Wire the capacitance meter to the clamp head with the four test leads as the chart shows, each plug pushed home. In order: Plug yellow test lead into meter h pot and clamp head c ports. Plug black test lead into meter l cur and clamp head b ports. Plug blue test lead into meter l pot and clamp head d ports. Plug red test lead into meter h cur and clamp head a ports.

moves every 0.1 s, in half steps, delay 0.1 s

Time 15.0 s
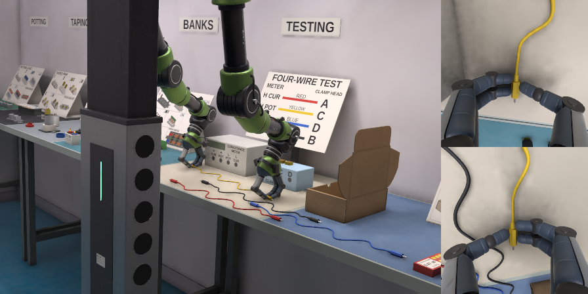C511 R550632700504600503583495555009t500484628i512509631m488511631e518542643 L480632802503600503429505430009t500516628i512490631m488489631e455533748

Rt500511495i500492495m500491495 Lt500488494i500509494m500510494
Rt500512494i500492495m500491495 Li500508496m500508496
Ri500492495 Lt500490496
hold
hold
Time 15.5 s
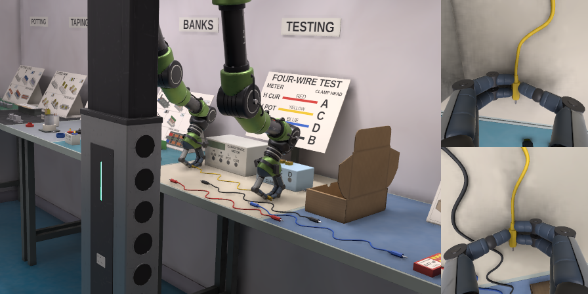C511 R550633700504600503583495555005t500486626i512508629m488508629e518542643 L480633802503600504429505430006t500514626i512492629m488491629e455533748

R504496502 L504494502
R504480502 L504480502
R503454500504500496500 L503456500501500499500
R499432499512498492500 L499436496503504497500t500491496
R493432501516484488500 L499432487503518497500t500494497i500506497m500507496
R491444508516464488500 L504440478502536496500t500492496i500507496m500508496
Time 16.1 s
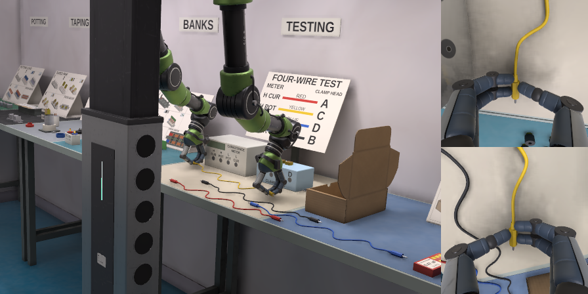C511 R551627701506600505583492555005t500486626i512508629m488509630e515543639 L481628803504600504428506430005t500513627i512491630m488490630e452535744

R492466521512444489500 L510462472502554496500t500491495i500508495m500509495
R494484529508432491500 L516482473500564497500t500492496i500508496m500508496
R497496535505428493500 L519496473500568497500i500507496m500507496
R495500534499426496500 L519500473500568497500t500493497i500506497
R494500532496426498500 L516500470500570497500
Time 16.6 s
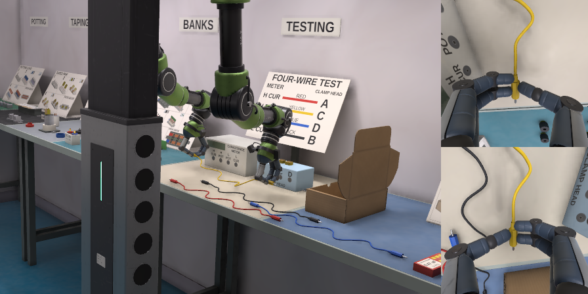C511 R549620705509598517557481580005t500486626i512508629m488509630e513543637 L483620799508600503409508459006t500513627i512491630m488490630e449539734

R493498531494426500500 L515498468500570497500
R494500529493426498500 L513498467500570497500
R494500532494426500500 L517498468502568496500
R494500532496426498500 L516500470502568496500
R494500532497426497500 L517500471502570496500
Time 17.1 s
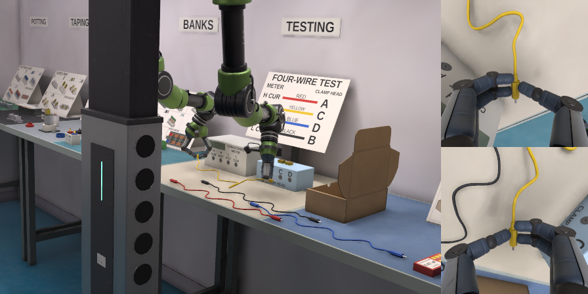C511 R548620712501599516509484598005t500486626i512508629m488509630e515542644 L487620793511599498401511508006t500513627i512491630m488490630e446541726

R494500532499426499500 L516500470500570497500
R494500532500426497500 L517500468500570497500
R494498532500426497500 L517500468500568497500
R494502532500426497500 L520502471500568497500
R506508540500432497500 L529510485502562496500
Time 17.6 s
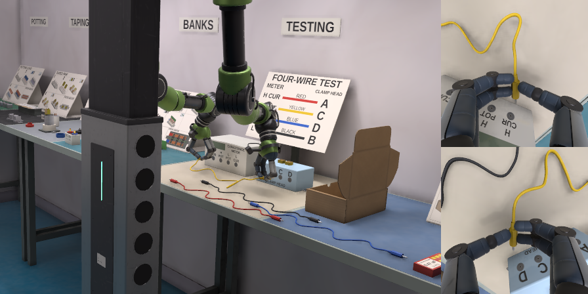C511 R547620719494599513457485589005t500486626i512508629m488509630e515541648 L490620787510599493417513554006t500513627i512491630m488490630e442543719

R519518548500440497500 L538518501502554496500
R533520549500460497500 L544522517500536497500
R537520545 L542518526
R531512531 L531512523t500492496i500507496
R520506517 L519504515t500493496
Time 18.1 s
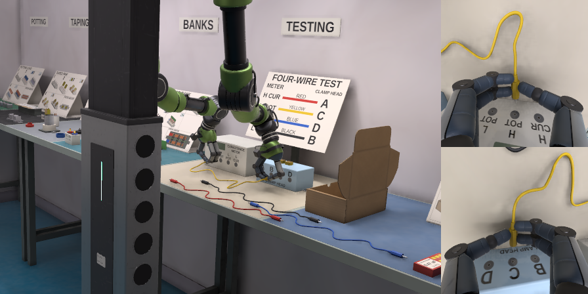C511 R551624728491599510427487568005t500486626i512508629m488509630e517539657 L498624787509599489440514579006t500513627i512491630m488490630e444543720

R508500506
hold
hold
hold
hold
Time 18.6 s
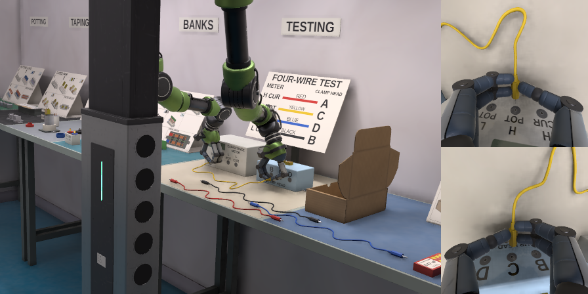C511 R553625731491599510427487567005t500486626i512508629m488509630e519538660 L500624789509599489440514579006t500513627i512491630m488490630e447542723

hold
R507498502501498501500 L507496505499502501500
R514496504501496501500 L511494509
R515496505 L513494512
R514498506 L512496511
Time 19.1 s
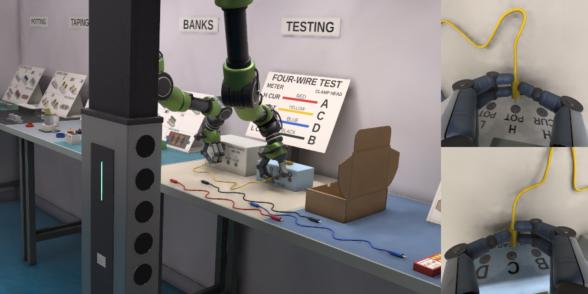C511 R554624731491599510426486566005t500486626i512508629m488509630e519537660 L501624790509599489441514579006t500513627i512491630m488490630e448542724

R511500506 L511498509
R509500508 L509498508
R511498509 L511498509
R511498509 L511498509
R509498508 L508498506501500501500
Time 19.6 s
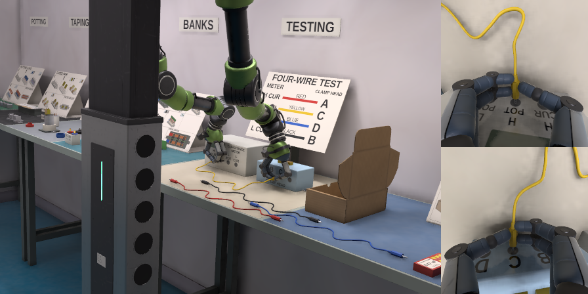C511 R557624733490599510426486566005t500487626i512508630m488509630e521536663 L503624792508599488441514579006t500513627i512491630m488490630e450541726

L507498505t500492496i500508496m500508496
Lt500491495i500509495m500509495
L505498503500500500500t500489494m500510495
Lm500510494
Li500510495
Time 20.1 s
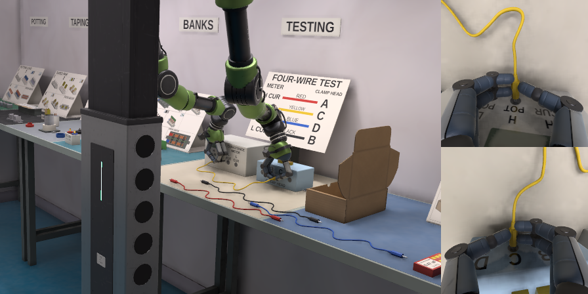C511 R558624734490599510426486566005t500487626i512508630m488509630e522535664 L504624793508599489441514579005t500513627i512491630m488491630e452540727

Li500510494
R503498503 L504498502
R507498507 L508498506
R512498511 L512498511
R517498517 L516496515
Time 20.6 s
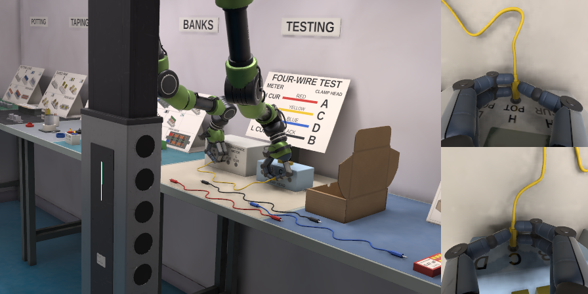C511 R558624734490599510426486566005t500487626i512508630m488509630e522535665 L504624793508599488441514579005t500513627i512491631m488491630e452540728

R519498518 L520496517
R520498520 L522496518
R520498520 L520498517
hold
R511498512 L511498509
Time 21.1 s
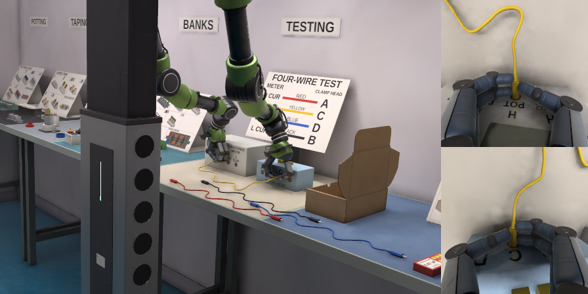C511 R559624735490599510426486566005t500487626i512509630m488509630e523534668 L506624794507599488441514579005t500513627i512491630m488491630e454539730

R505498506 L507498505
R501498501 L501498501
R497498500 L497498497
R496498498 L496498496
hold
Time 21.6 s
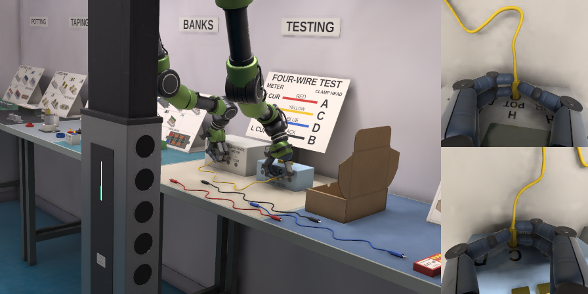C511 R559624735491599510426486566005t500487626i512509630m488509630e523535666 L505624794508599489441514579005t500513627i512491630m488491630e453540729

hold
hold
R500500497m500491495 L499500499
R503498497t500506498i500495497m500495497 L499498501t500493496i500505496m500506496
R503494497t500499501i500503499m500503499 L499492501t500501500i500497499m500498499
R502484496t500495503i500509501m500508501 L497482500t500506502i500492500m500492500
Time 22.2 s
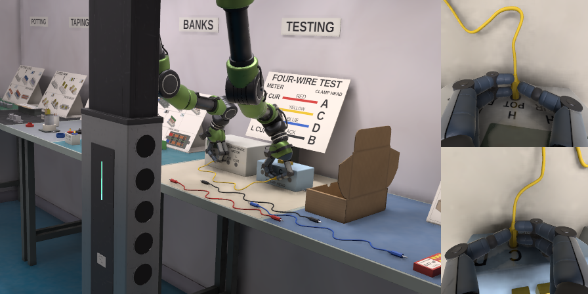C511 R559624735490599510426486566005t500487626i512509630m488509630e522535665 L505624794508599489441514579005t500513627i512491630m488490630e453540728

R493466490t500494503i500509501m500509501 L491464492t500507502i500491500m500492500
R483448478t500494503i500508501m500507501 L481448479
R462442448500506500500t500498501i500503500m500503500 L461442454500492500500t500502501i500497500
R447446416500516500500 L446444430499482499500m500499500
R454466386500534500500 L452464419499464499500
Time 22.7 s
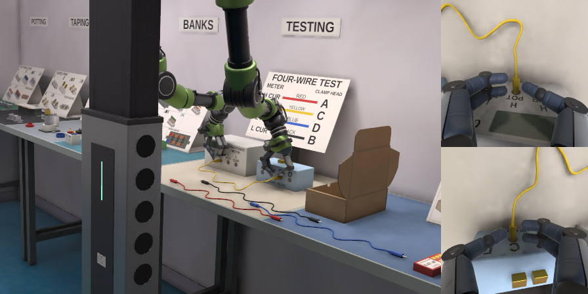C511 R557617732491599511426486566021t500480630i512518631m488518631e520538659 L503617792508599489440514579021t500519629i512482630m488482631e448541724

R475484367500552500500 L469484418499446499500
R497498358500564500500 L487500423499434499500
R508504359500570500500 L497508425499430499500
R516502362499572499500 L498510426497428497500
R519500365499572499500 L498508426497428497500
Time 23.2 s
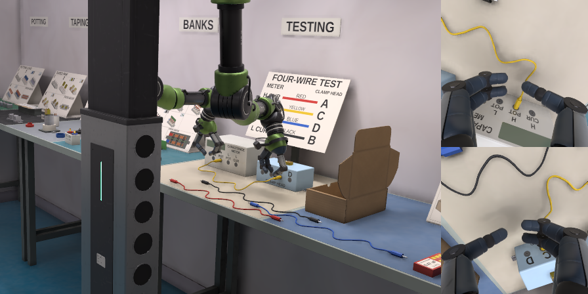C511 R553613707495599514453485587020t500481630i512518630m488518631e512543636 L497613776513599492416515553021t500519630i512482630m488482631e440543715

R522496368500572497500 L496508426496428498500
R524496368500572497500 L494508425497428497500
R530496371502572496500 L494508425497428494500
R535498374502572496500 L494508425500430492500
R541502380502572496500 L496508426499430490500
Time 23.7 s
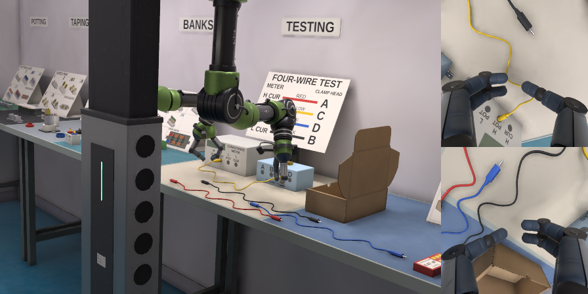C511 R558613680504599515502485599020t500481630i512518630m488518631e503543622 L497615761518598499402518504021t500519630i512482630m488482631e435544710

R546506386502572496500 L497508428499430490500
R551512392500572497500 L497508428496428493500
R555520397499572499500 L498510429495428497500
R559534404496570504500 L498520432491432505500
R559548415494564508500 L499532439489440512500
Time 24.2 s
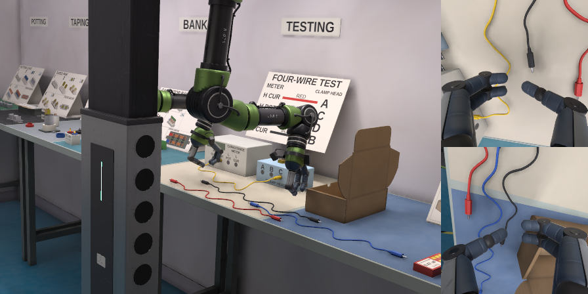C511 R568615656513598512550483585020t500481630i512518630m488518631e496543621 L496617746521597509413523456021t500519630i512482630m488482631e427544706

R543552443494546511500 L498540456489458515500
R524548470492526512500 L500542476489478515500
R509532489 L500530492
hold
hold
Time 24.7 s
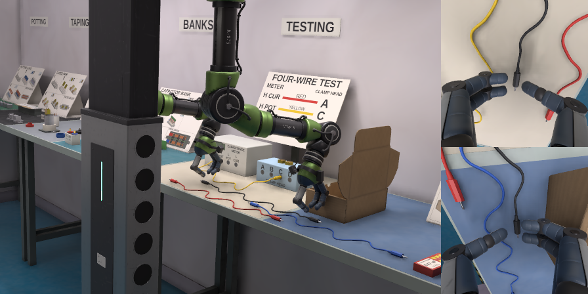C511 R576624645508600505574491566020t500481630i512518630m488518631e506544627 L497624738510599508427512433021t500519630i512482630m488482631e430544708

R496500498
hold
hold
hold
hold
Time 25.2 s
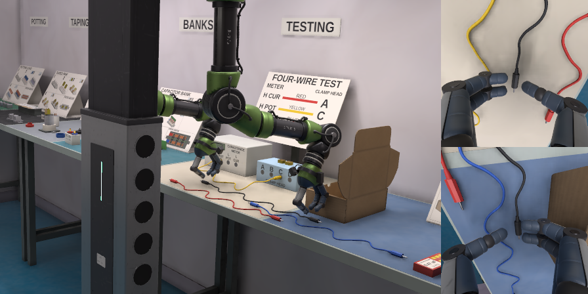C511 R576625645508600504575491566020t500481630i512518630m488518631e506544628 L496625738510599507427512433021t500519630i512482630m488482631e430544708

L499500501
R499498501
hold
hold
hold
R504512499501500499500 L499512501498502504500
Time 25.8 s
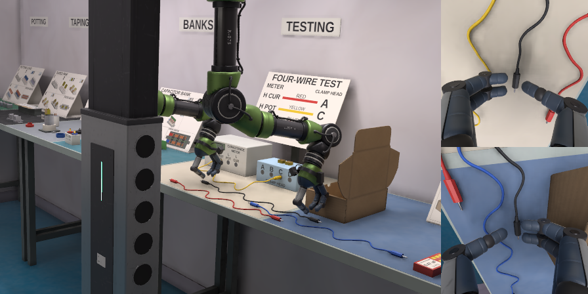C511 R576625645508600504575491566020t500481630i512518630m488518631e506544628 L496625738510599507427512433021t500519630i512482630m488482631e430544708

R510524499504500499500 L500526503495504510500
R511538501 L500538503495504510500
R508542500 L499542501494504508500
R503536500 L497536500
R499526499 L497526500
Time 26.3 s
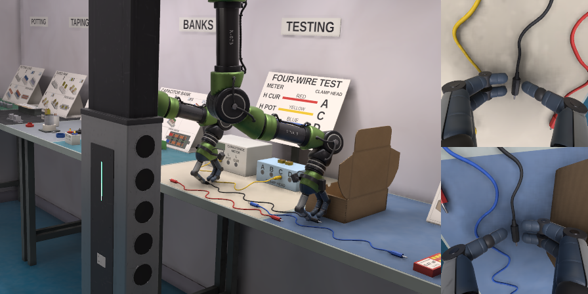C511 R578631645508599506575490566020t500481630i512518630m488518631e509544628 L496631739504600504425506434021t500519630i512482630m488482631e435544710

hold
R500512500
Rt500497503 L501510501t500502503
Rt500496504
Rt500495504 Lt500504504
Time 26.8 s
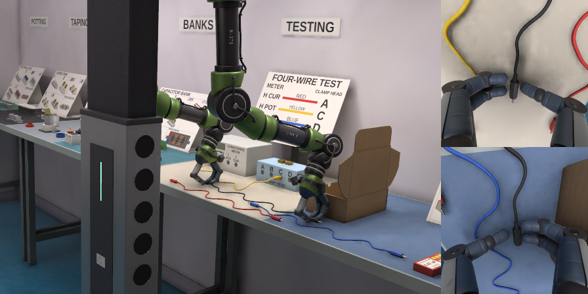C511 R578632645508600505575490566017t500484627i512518630m488518631e510544629 L496633738504600503425505434018t500517627i512482630m488482631e437544711

Rt500495505
Rt500501503i500495500m500495500 Lt500499503i500505500m500505500
R501510501
Rt500502502m500495500 Lt500498502m500505500
Rt500502502i500495500m500501500 Lt500498502i500505500m500505500
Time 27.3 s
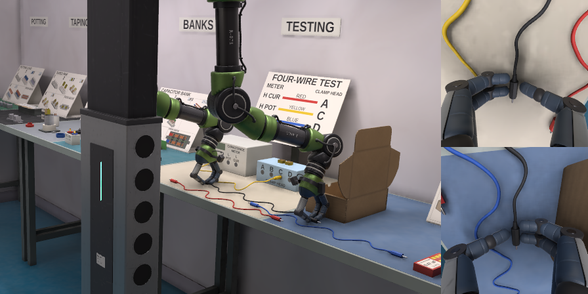C511 R577632645508600505575490566012t500485627i512514630m488515631e510544629 L496632738504600503425504434013t500516627i512486630m488486631e437544711

Rt500502503i500495500 Lt500498502i500505500m500505500
Ri500495500 Lm500505500
Rt500497503i500500499m500499500 L504510504t500503502i500502500m500500499
Rt500502500i500497498m500495498 Lt500498499i500503498m500503498
Rt500506496i500493495m500491496 Lt500493496i500506496m500506496
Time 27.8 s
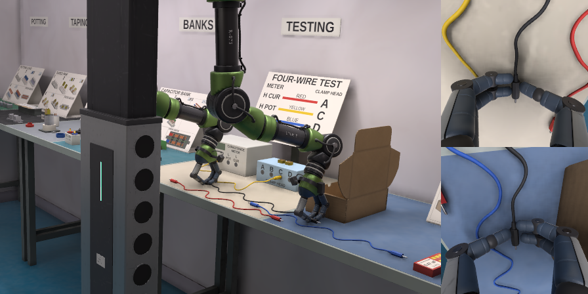C511 R577632645508600505575490566010t500486627i512511631m488515631e510544629 L496632738504600503425505434009t500516627i512490631m488489631e437544711

Rt500510494i500491495m500490495 Lt500488494i500508495m500509495
Rt500509496 Lt500489495
Ri500492496 Lm500507497
Lt500491496m500508496
hold
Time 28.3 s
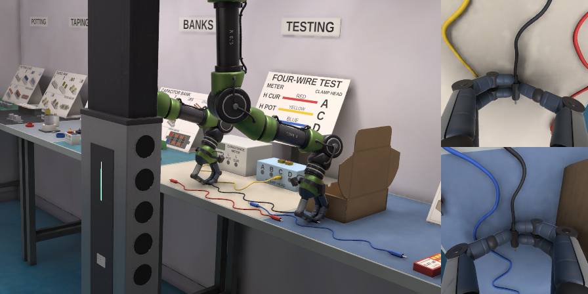C511 R578633645509599506575490566005t500488625i512509629m488511629e510544629 L496633738504600503425505434006t500513625i512491629m488491629e437544711

Rt500508497
hold
R503502503 L501504501
R503492503 L501494501
R503476503 L501478501501500499500
R501452501502500496500 L501452501506498492500
R491432502502494493500 L497432500511500482500
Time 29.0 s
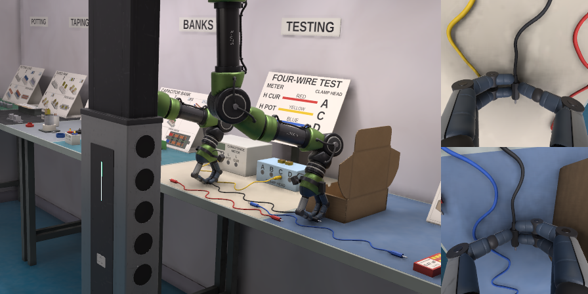C511 R578631646509599506575490566005t500488626i512509630m488512629e510544629 L497631739504600504425506434006t500513626i512491629m488491629e436544711

R456430520502478493500 L498432510513518478500t500491496i500508496
R418442544503456495500 L502446520511538479500
R394464571503440497500 L509468535509558486500
R390480590501430499500 L515486540506568495500
R400492608501426501500 L519496545503574503500
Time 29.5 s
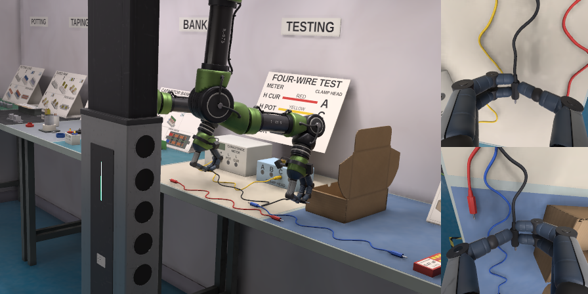C511 R566620653511599510556486582005t500488626i512509630m488512629e498543623 L498620742519598508414520453005t500513626i512491630m488490630e428544707

R414496620500422503500 L522500545501576507500
R427498632500422503500 L522500545501576507500
R440498643501422501500 L520500544503576506500
R448500651503424503500 L517500543503576503500
R453500657503424503500 L517498543503576503500
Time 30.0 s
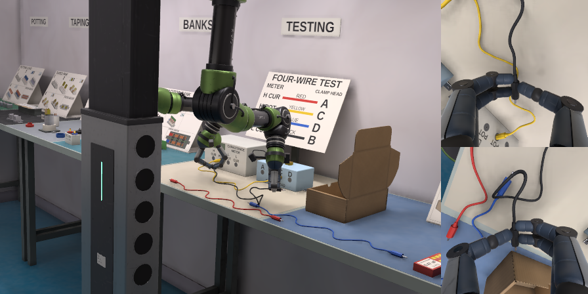C511 R550619679504599513506487599005t500488626i512509630m488512629e501543618 L502620752517599499402517504005t500513626i512491630m488490630e435544711

R458502661503424503500 L516500542503576503500
R464504664501426501500 L517500543504576502500
R470506664501428501500 L517500543504576502500
R475506662501430501500 L522502545504576502500
R488514655501436501500 L530508551504570502500
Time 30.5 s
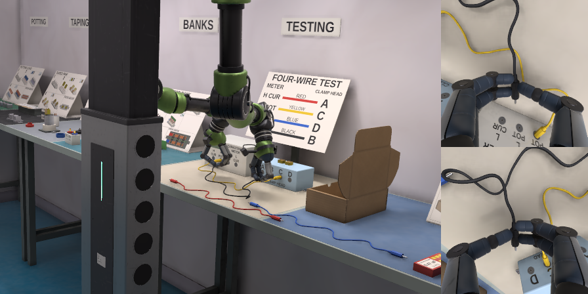C511 R543620712496599513455487589005t500488626i512509630m488512629e511543638 L506621761513599492418516554005t500513626i512491630m488490630e440544713

R503520645501446501500 L538516555503560503500
R521522613501464501500 L542520553501540501500
R532520578 L544518546
R529512541 L534512532501508499500
R520506520501498499500 L520506517
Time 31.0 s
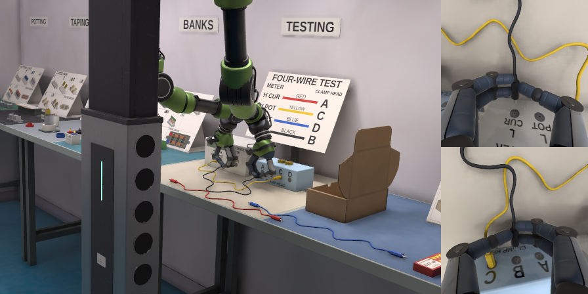C511 R545624737491599511432486572005t500488626i512509630m488512629e517536664 L514624772509599489440514578005t500513626i512491630m488490630e448542719

L510500505
hold
hold
hold
hold
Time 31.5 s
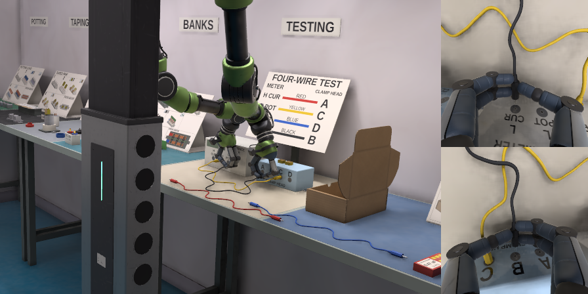C511 R547625739491599511431486571005t500488626i512509630m488512629e518534668 L516624773509599489440514579005t500513626i512491630m488490630e451541721

R507496502 L503498503499500501500
R511496503 L507496507499502501500
R512496505 L509494508
R510496505500498500500 L509496508
R508498506 L509496508
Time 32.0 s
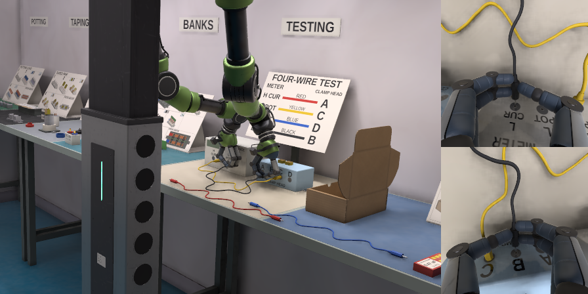C511 R548624740491599511431486571005t500488626i512509630m488512629e519534669 L517624774508599489441514579005t500513626i512491630m488490630e453541722

R509498508 L509498508
R511498509 L511498509
R511498509 L511498509
R509498508 L509498508
L507498505500500500500
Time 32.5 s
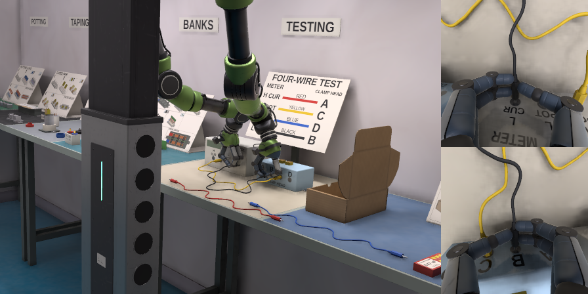C511 R550624741491599511430486570005t500488626i512509630m488511629e520532671 L519624776508599488441514579005t500513626i512491630m488490630e455540724

hold
hold
hold
hold
hold
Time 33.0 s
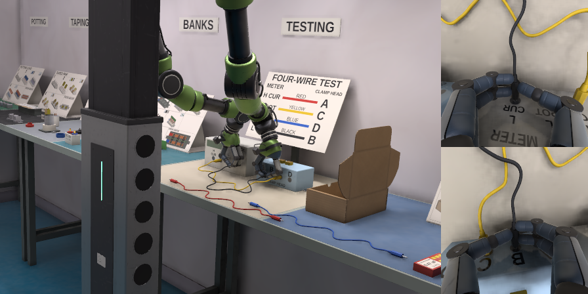C511 R551624742491599511430486571005t500488626i512509630m488512629e521532672 L519624776508599488441514579005t500513626i512491630m488490630e456540724

R507498505 L507498505
R511498509 L511498509
R515498514 L516498512
R517496517 L519496515
R520496520 L522496518
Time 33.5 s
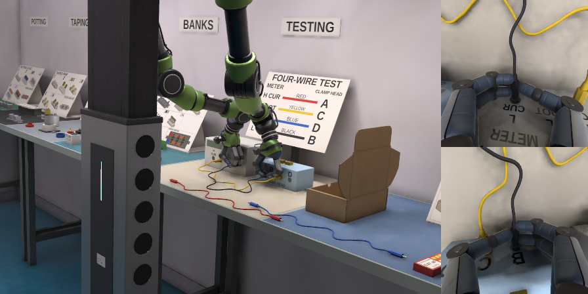C511 R551625742491599510430486570005t500489626i512510630m488512629e522531674 L520624777508599488441514579005t500513626i512491630m488490630e457539725

R520498520 L522496518
R516498515
R513498512
R509498508 L509498508500500500500
R504498504 L505498503
